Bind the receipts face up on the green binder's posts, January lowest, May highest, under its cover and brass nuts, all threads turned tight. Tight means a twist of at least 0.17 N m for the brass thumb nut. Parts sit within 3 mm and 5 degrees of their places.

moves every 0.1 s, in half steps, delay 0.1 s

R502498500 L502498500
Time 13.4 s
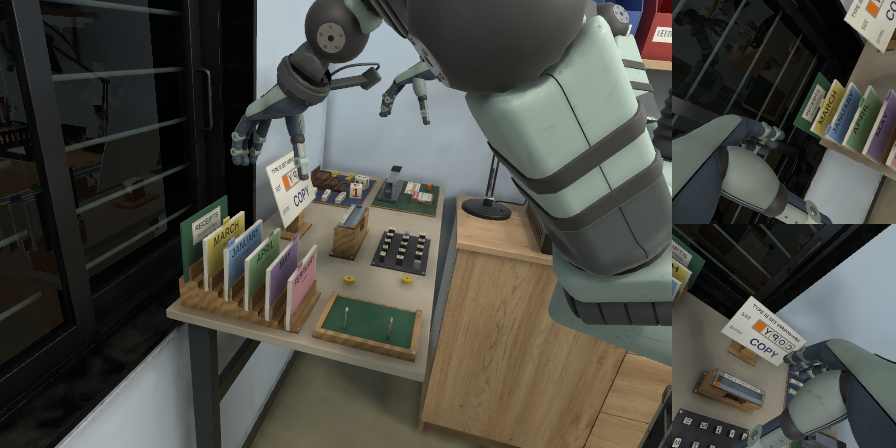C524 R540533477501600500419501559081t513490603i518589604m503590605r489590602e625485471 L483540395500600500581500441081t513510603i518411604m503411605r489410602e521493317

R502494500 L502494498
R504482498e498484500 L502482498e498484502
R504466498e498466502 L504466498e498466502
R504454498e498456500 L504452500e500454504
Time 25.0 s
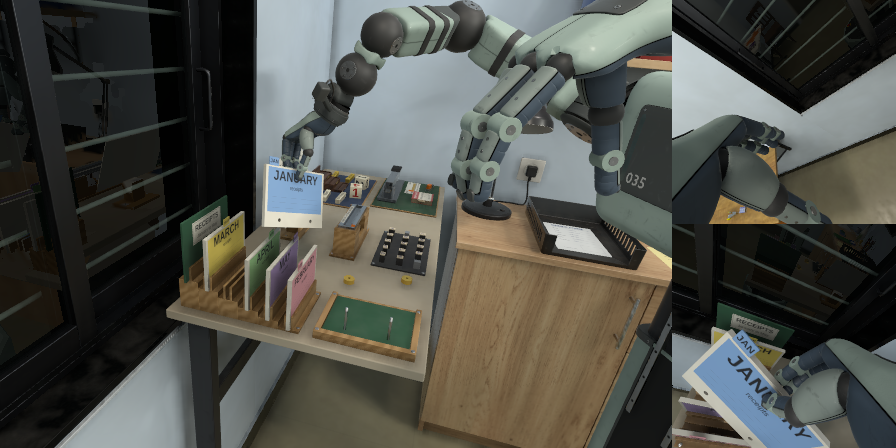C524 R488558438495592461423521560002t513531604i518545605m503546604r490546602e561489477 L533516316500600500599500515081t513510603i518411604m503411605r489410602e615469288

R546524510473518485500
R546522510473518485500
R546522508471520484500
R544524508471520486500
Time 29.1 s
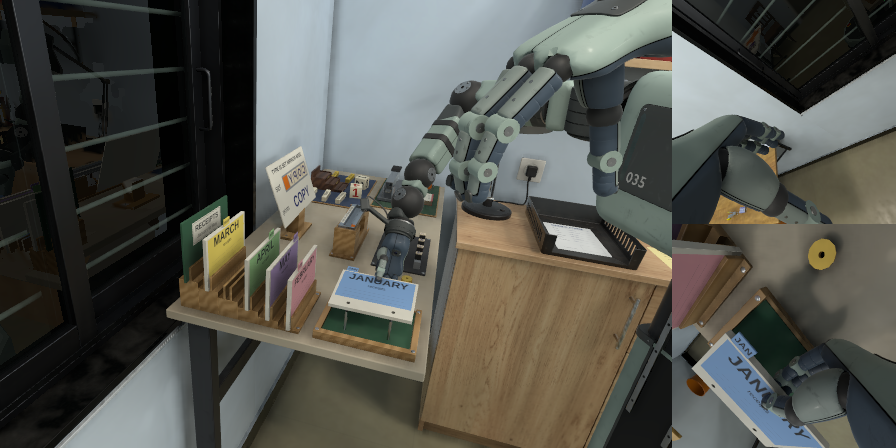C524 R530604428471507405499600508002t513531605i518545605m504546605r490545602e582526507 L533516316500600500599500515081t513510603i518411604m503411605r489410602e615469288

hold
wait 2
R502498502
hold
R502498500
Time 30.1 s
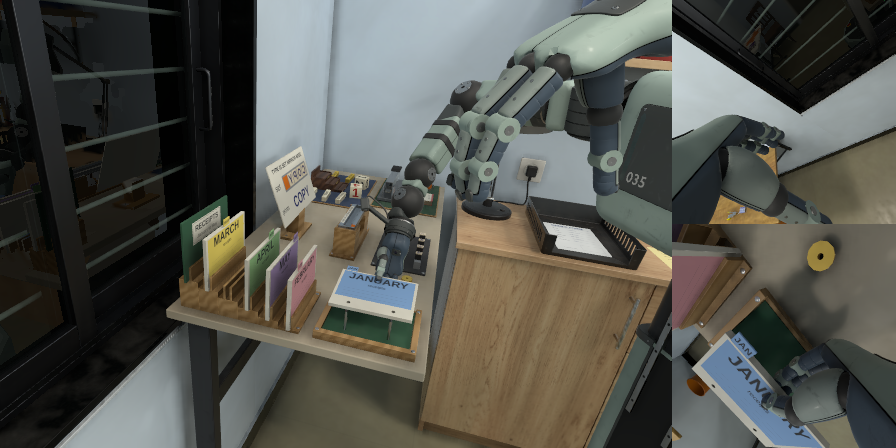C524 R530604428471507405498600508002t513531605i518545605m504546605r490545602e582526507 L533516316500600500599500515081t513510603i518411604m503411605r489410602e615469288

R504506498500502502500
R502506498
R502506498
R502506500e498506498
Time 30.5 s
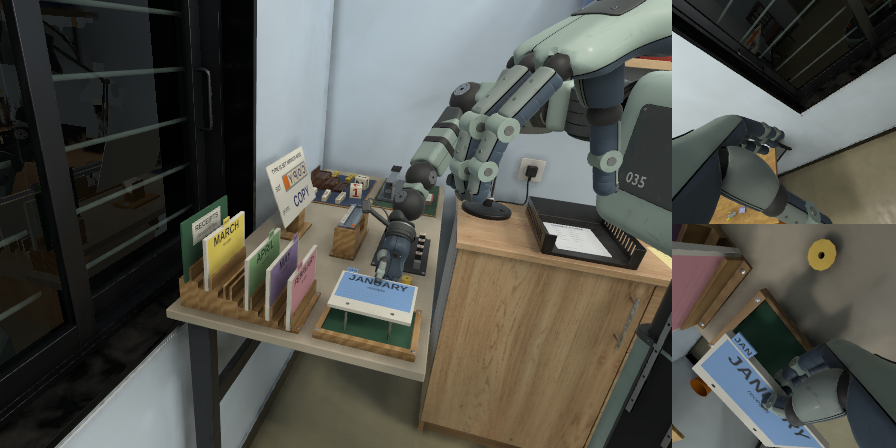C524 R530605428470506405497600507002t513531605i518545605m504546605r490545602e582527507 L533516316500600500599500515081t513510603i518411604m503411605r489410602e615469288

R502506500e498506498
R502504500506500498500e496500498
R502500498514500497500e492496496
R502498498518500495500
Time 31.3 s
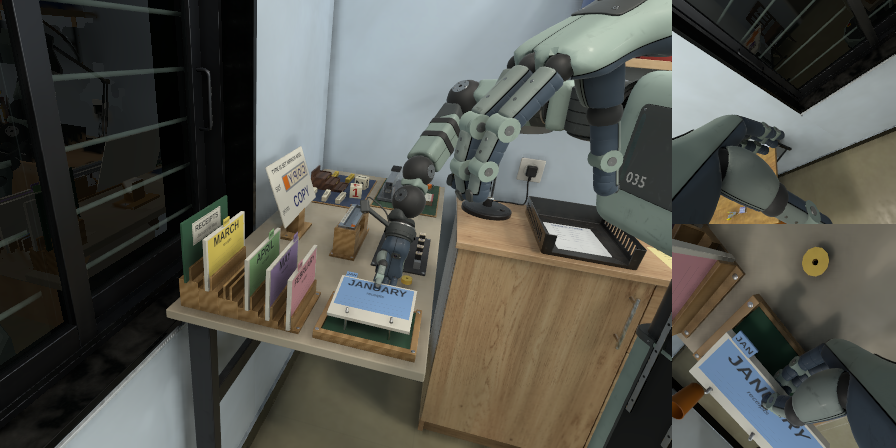C524 R530608428471522407501597523002t513531605i518545605m504546605r490545602e580525505 L533516316500600500599500515081t513510603i518411604m503411605r489410602e615469288

hold
hold
hold
R502502498506500498500t502526487i499485493m500495497r500498499
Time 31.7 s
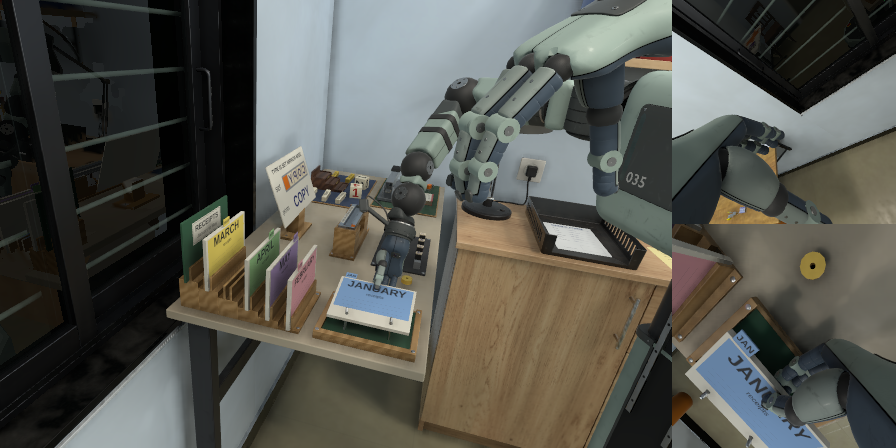C524 R530608428471527408502596528002t513531605i518546605m504546605r490545602e578524505 L533516316500600500599500515081t513510603i518411604m503411605r489410602e615469288

R502504498512500497500t503532482i498480490m500492496r500497499
R502506498516500495500t503532482
R502510498518500495500i499478489
R502510498518500495500i498478489r501496498
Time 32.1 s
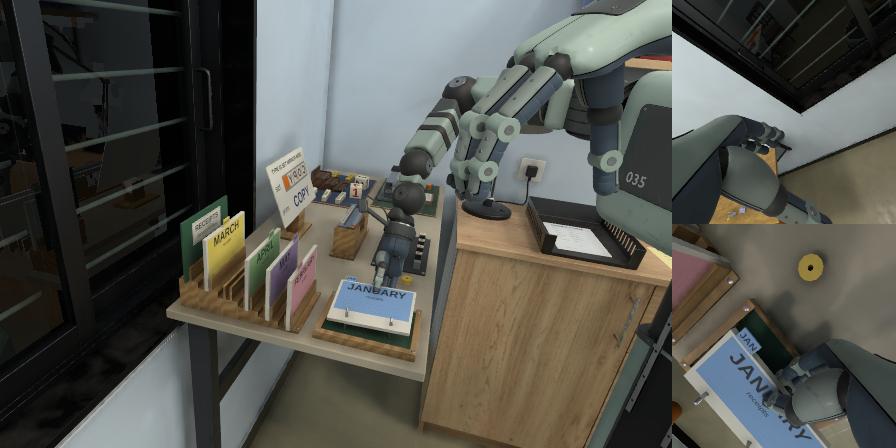C524 R530609428472535411504594535001t513533604i518546606m503546605r489545602e576523503 L533516316500600500599500515081t513510603i518411604m503411605r489410602e615469288

R502510500518500495500m501491496
R502508500516500495500
R502508498514500497500t502524488i498483492m500493496r500497499
Rt500508497i499494498m499498499r500499500
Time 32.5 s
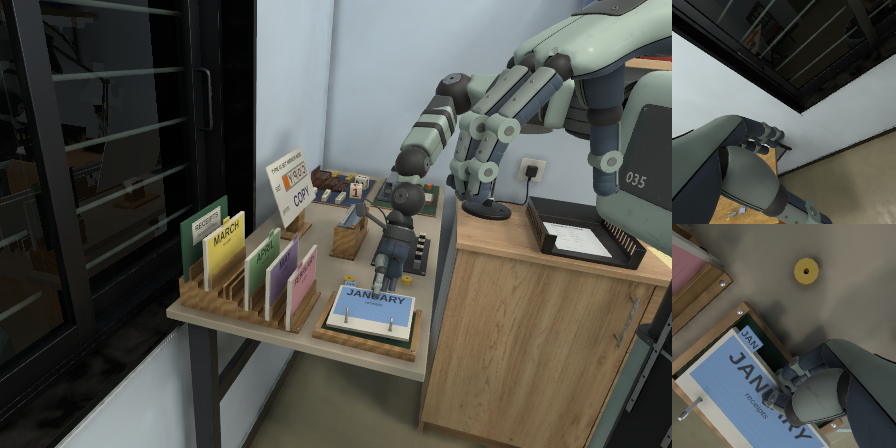C524 R530612428473547416508588547001t514533604i518547606m505546605r490546602e571522499 L533516316500600500599500515081t513510603i518411604m503411605r489410602e615469288

R502500500t499500500i499500500m499500500r500501500
Rt499500500i499501500m500501500
Rt499500500
Rt500500499i500500499m500501499r500501500
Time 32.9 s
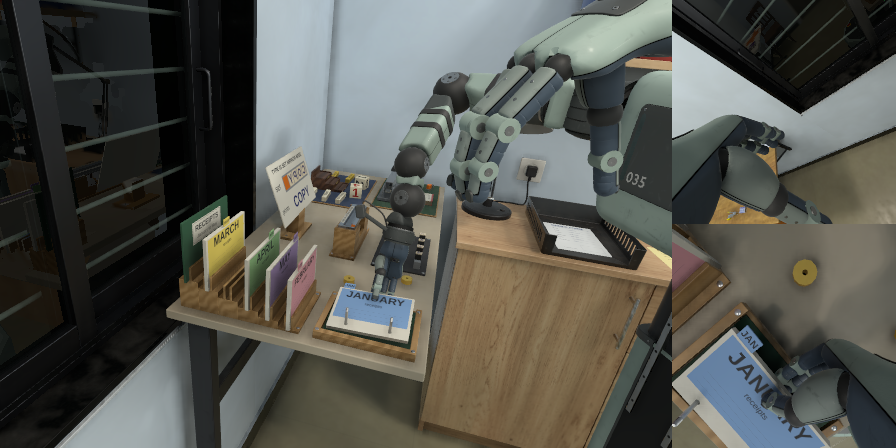C524 R530613428473550417508586550005t514531604i518549607m503547606r490547602e569522497 L533516316500600500599500515081t513510603i518411604m503411605r489410602e615469288

Rt500497499i500502499m500503499r500503500
Rt500496499i500504499m500504499r500504500
Rm500503500
Rt500499500
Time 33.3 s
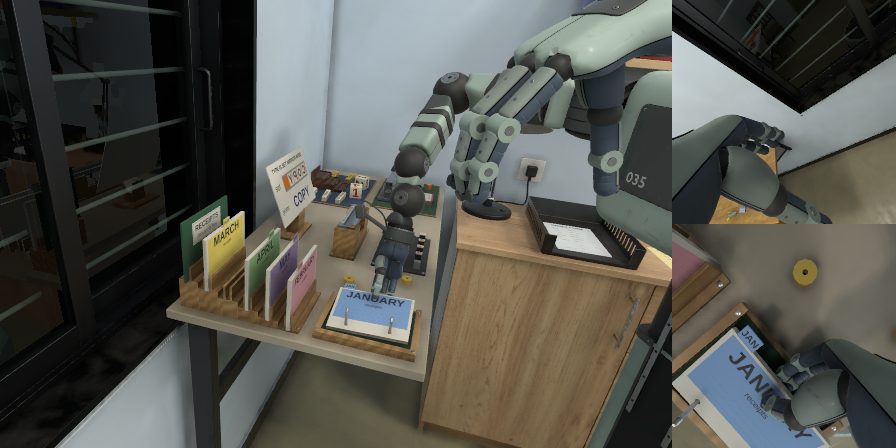C524 R530613428474550417508586550010t514529603i518551606m504550605r490550602e569522497 L533516316500600500599500515081t513510603i518411604m503411605r489410602e615469288

hold
Ri500499500m500499500
R504498502
R505498510
R507498518t500497501i500503500m500503500r500503500
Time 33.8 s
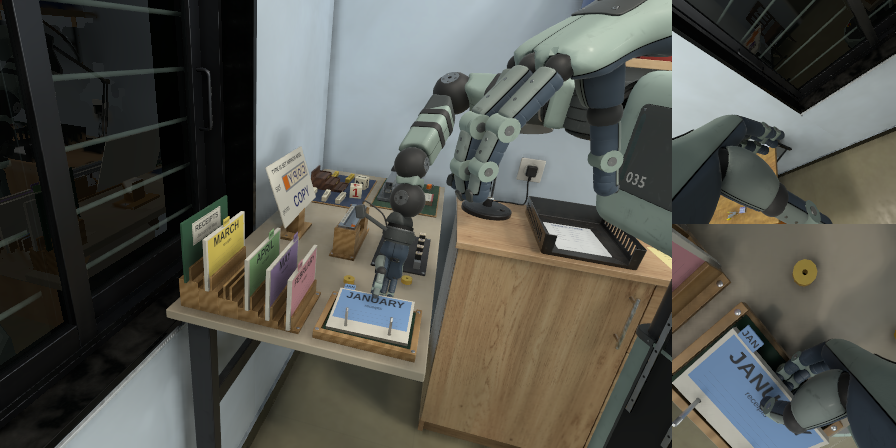C524 R530613428474550417508586550012t514528603i518553605m503552605r490551602e569522497 L533516316500600500599500515081t513510603i518411604m503411605r489410602e615469288

R509496524t499497501i499503500
R509492528502498500500t499497501i499502500m500503500r500503500
R507472526510490505500
R501450522520482509500i500499500
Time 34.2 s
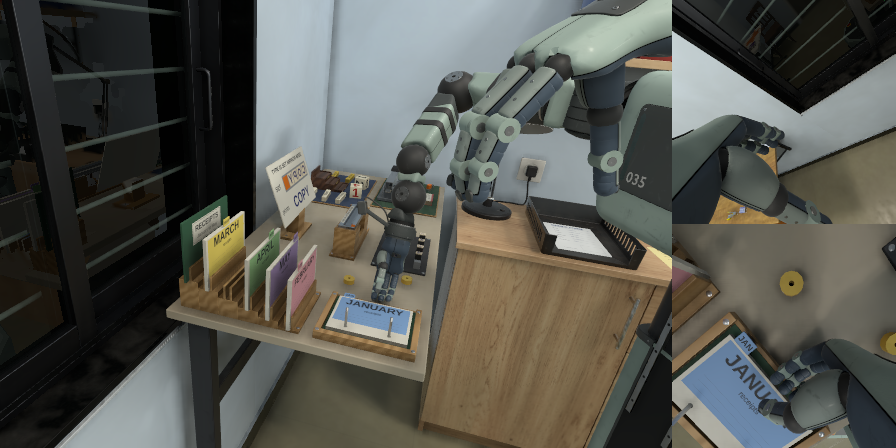C524 R531612433474550418508586550018t513525604i518555606m503555605r490554602e573521501 L533516316500600500599500515081t513510603i518411604m503411605r489410602e615469288

R491444512523478511500
R482452503525476513500
R476458497525474513500m500499500
R474462495525474513500e472474470
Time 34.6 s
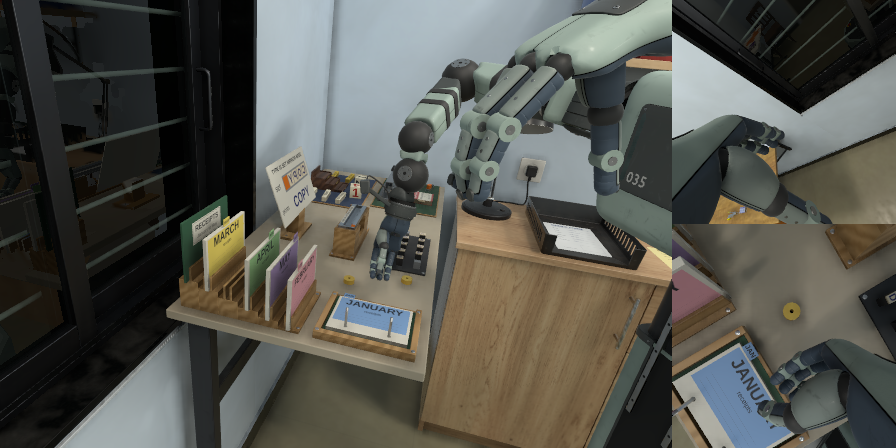C524 R530602436482561423492577563018t513524605i518555606m503555605r490555602e573514500 L533516316500600500599500515081t513510603i518411604m503411605r489410602e615469288

R472462495525474513500e472476468
R474464495525474513500
R474464493525474513500
R474466493525476513500
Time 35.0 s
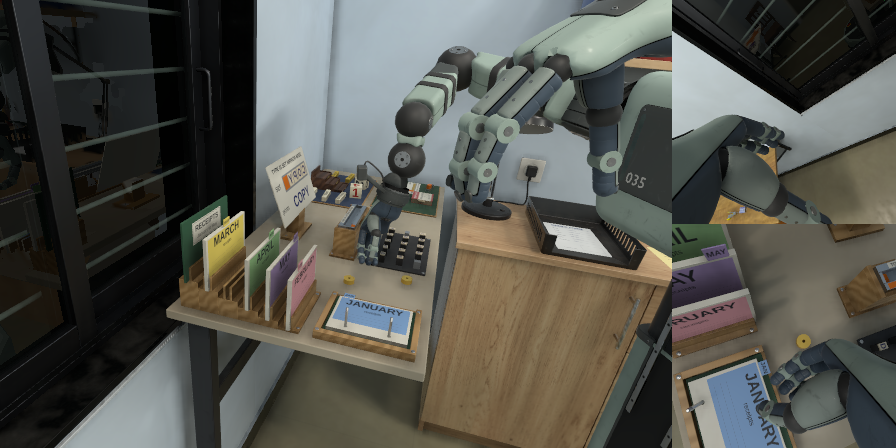C524 R524595435490574433472562573018t513524605i518554606m503554605r490555602e567508494 L533516316500600500599500515081t513510603i518411604m503411605r489410602e615469288

R474468493525476513500
R474470493525474513500
R474474493525474513500
R474476493525476513500
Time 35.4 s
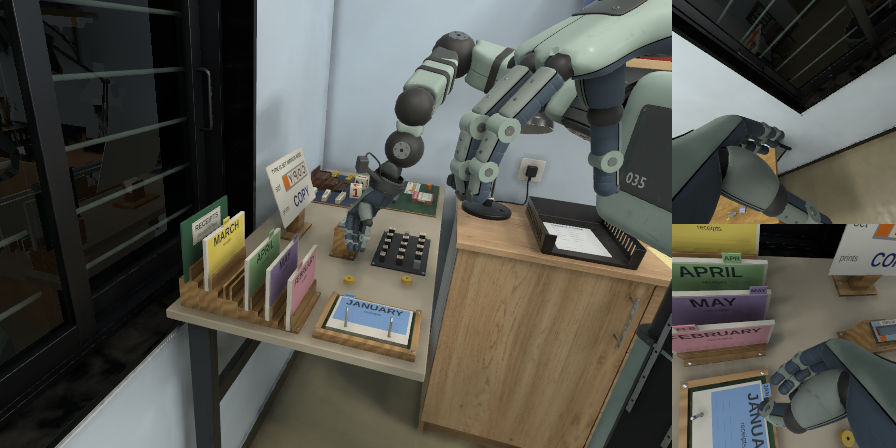C524 R518588434494584446452545576018t513524605i518554606m503554605r490555602e563501487 L533516316500600500599500515081t513510603i518411604m503411605r489410602e615469288

R474478491525476513500
R475482489525474513500
R475486489525474513500
R474490491525476513500
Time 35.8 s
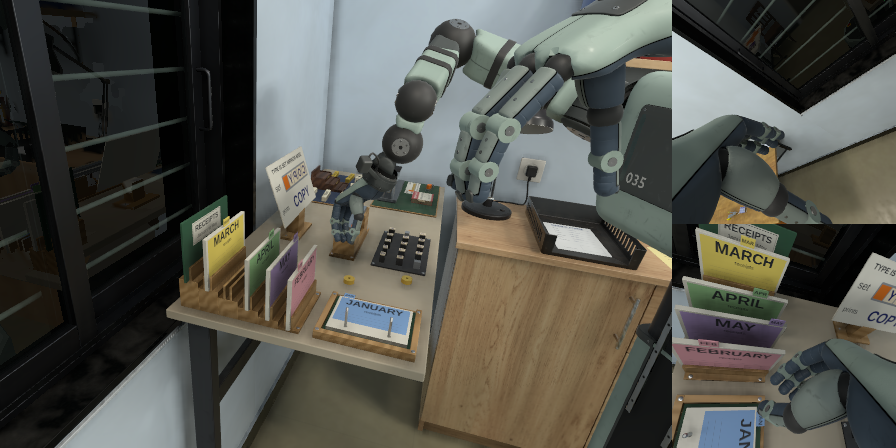C524 R512584433494592462435525572018t513524605i518554606m503554605r490555602e559497478 L533516316500600500599500515081t513510603i518411604m503411605r489410602e615469288

R475494489525476513500
R475496487525474513500
R477500487525474513500e484506465
R475502487525476513500
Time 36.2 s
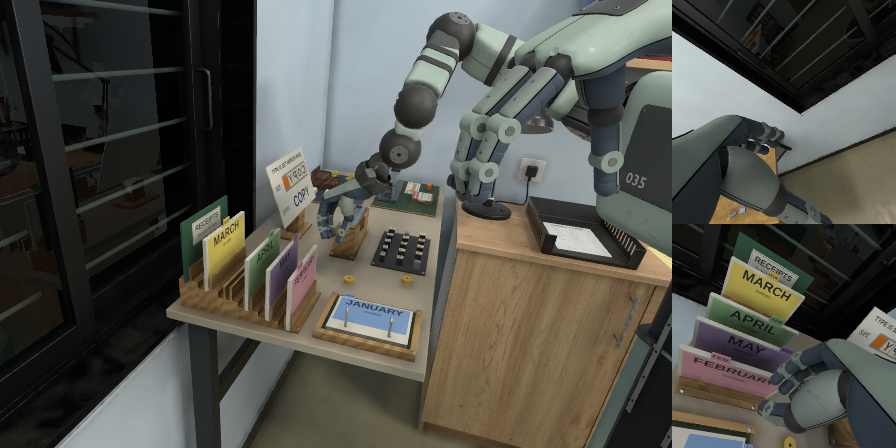C524 R505583431490597479420505560018t513524605i518554606m503554605r490555602e555495470 L533516316500600500599500515081t513510603i518411604m503411605r489410602e615469288

R475506487525476513500
R475508485523474513500
R475514485523474513500
R475514487523476513500
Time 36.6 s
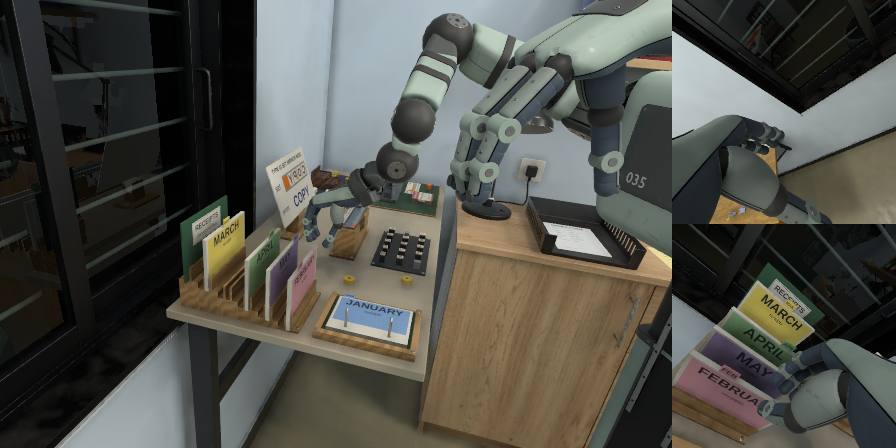C524 R499584428483598495411487543018t513524605i518554606m503554605r490555602e552496462 L533516316500600500599500515081t513510603i518411604m503411605r489410602e615469288

R481512489520480509500
R488508491514488507500
R496504496506494504500
R500500500502498502500
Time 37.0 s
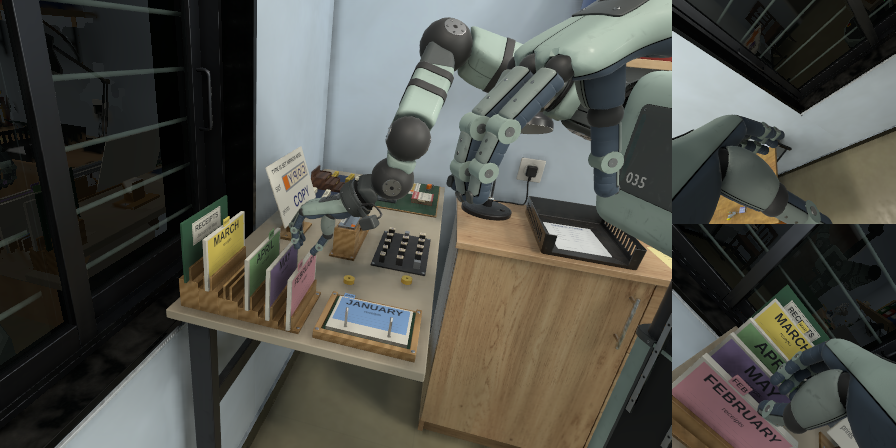C524 R494587426476597506407475527018t513524605i518554606m503554605r490555602e550498456 L533516316500600500599500515081t513510603i518411604m503411605r489410602e615469288

hold
hold
hold
hold
R502514504
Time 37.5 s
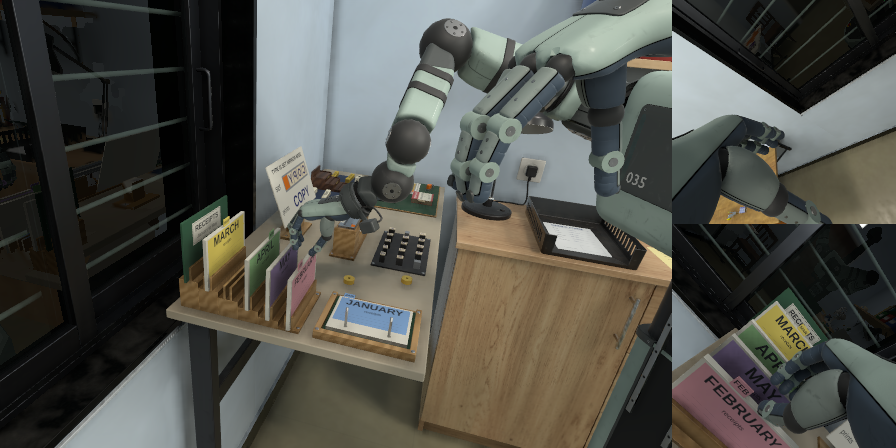C524 R494587426475597507407474526018t513524605i518554606m503554605r490555602e550498456 L533516316500600500599500515081t513510603i518411604m503411605r489410602e615469288

R504530504
R504534502
R502532502
R502530502
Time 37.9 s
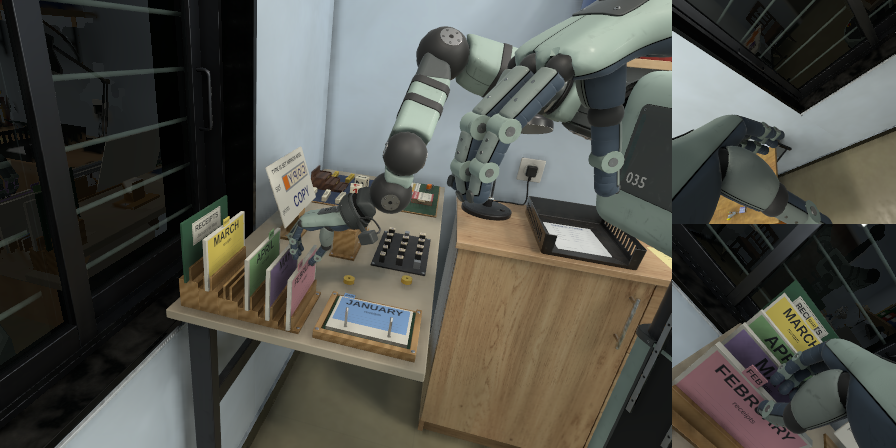C524 R494593426475597507407474526018t513524605i518554606m503554605r490555602e549502455 L533516316500600500599500515081t513510603i518411604m503411605r489410602e615469288

R502524500
R504514500
hold
hold
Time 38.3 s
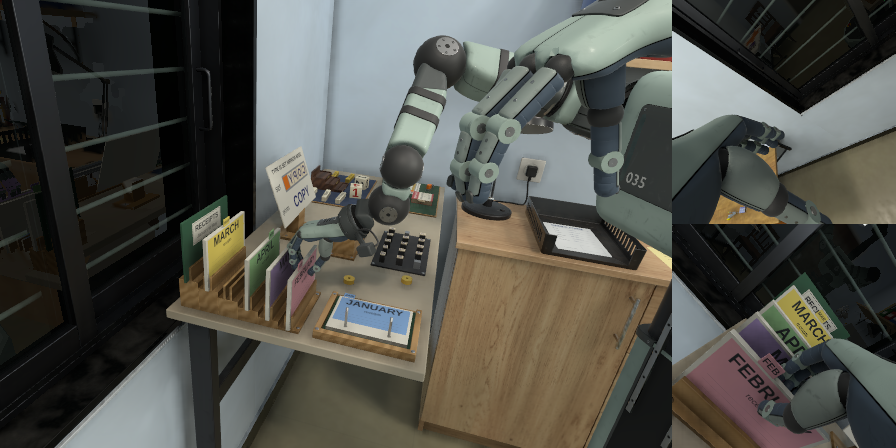C524 R494598426475597507407474526018t513524605i518554606m503554605r490555602e548505454 L533516316500600500599500515081t513510603i518411604m503411605r489410602e615469288

R502498502t500502500i500498500m500499500r500498500
Rt500506500i500494500m500495500r500495500
Rr500495500
Rt500505500i500494500m500495500r500495500
Rt500505500i500494500m500495500r500495500
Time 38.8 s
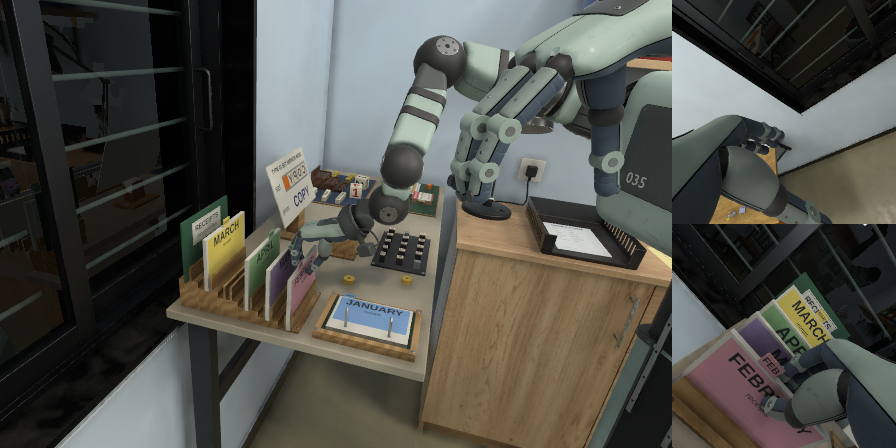C524 R494598426475597507407474526008t513529605i518549606m503550605r490550602e548505454 L533516316500600500599500515081t513510603i518411604m503411605r489410602e615469288

Rt500505500i500494500m500495500r500495500
Rt500500499i500498499m500495500
Rt500508497i499495498m500499499r500498499
Rt501516494i499491496m500499498r500497499
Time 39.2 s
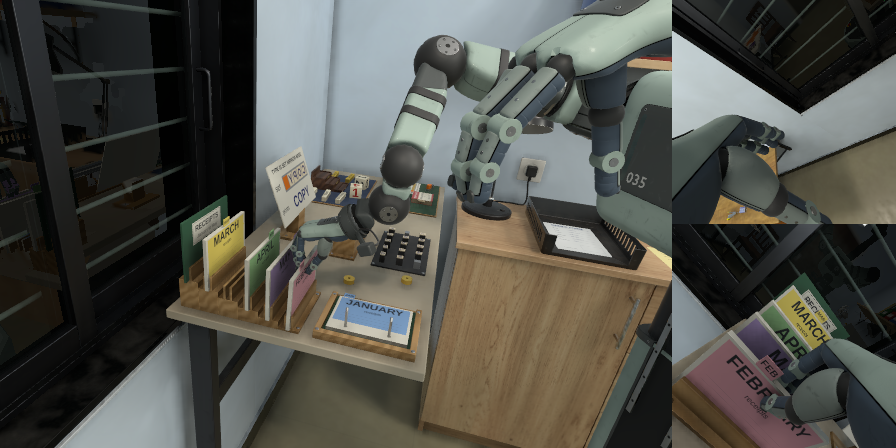C524 R494598426475597507407474526005t513529605i518546607m503546606r489547603e548505454 L533516316500600500599500515081t513510603i518411604m503411605r489410602e615469288

Rt502522492i499489495m500498498
R504498500i499490495
R504484500t502520492i499490495
R504466502498500500500i500490495r501497499
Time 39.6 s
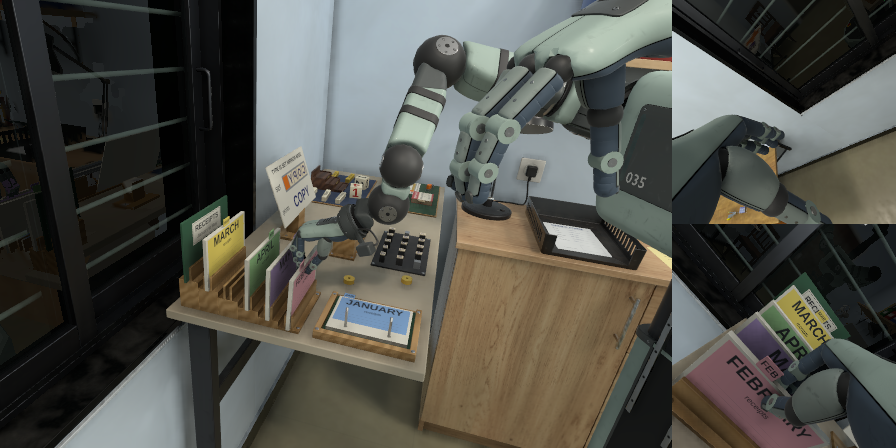C524 R494598426476597507407475526003t512530605i517545606m503546605r489546603e548505454 L533516316500600500599500515081t513510603i518411604m503411605r489410602e615469288

R508444504492504500500e511468527
R516434507486508495500i500491495e516462537
R521458511480514491500e516476541
R521482515475518487500
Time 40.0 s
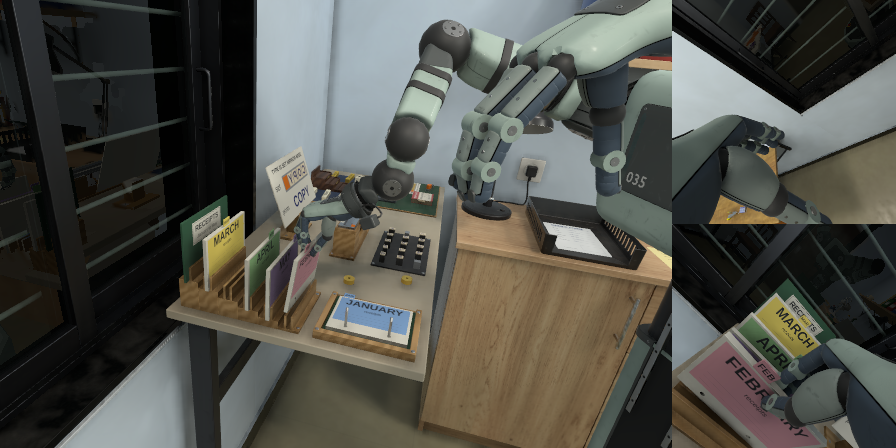C524 R496587427479598501407480532002t513530605i519544606m503545604r490545603e551499459 L533516316499600500599501515081t513510603i518411604m503411605r489410602e615469287

R521500515473520485500
R523504515473518487500
R525506515473518487500
R525504515473520487500
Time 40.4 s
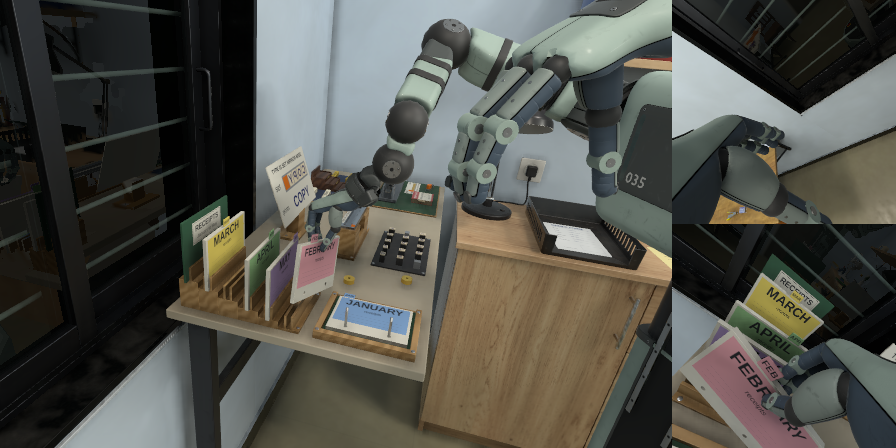C524 R501587430488598483412497547002t513531604i519546605m503546605r490545603e554498468 L532516316500600500599500515081t513510603i518411604m503411605r489410602e615469288

R527504513471520484500
R525506513471518484500
R525506515473518487500
R525506515473520487500
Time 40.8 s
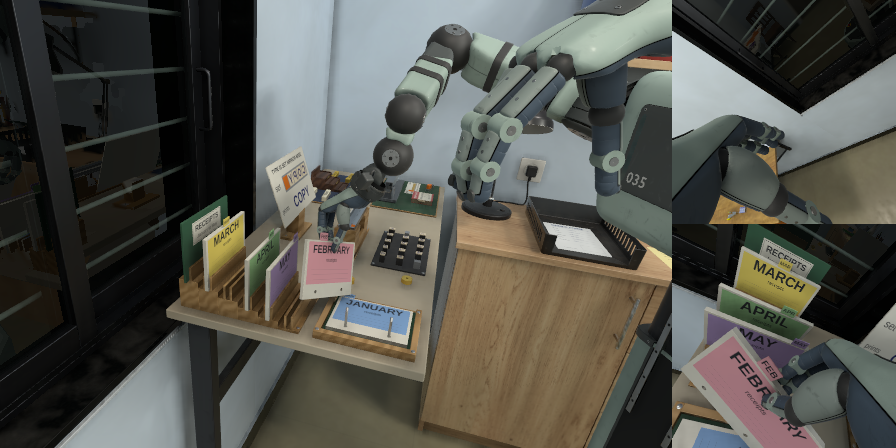C524 R506589432495593464420518558002t513531604i519546605m503546605r490545602e558499478 L533516316500600500599500515081t513510603i518411604m503411605r489410602e615469288

R525506515473520485500
R527508515473518485500
R527508515473518487500
R525508513473518487500
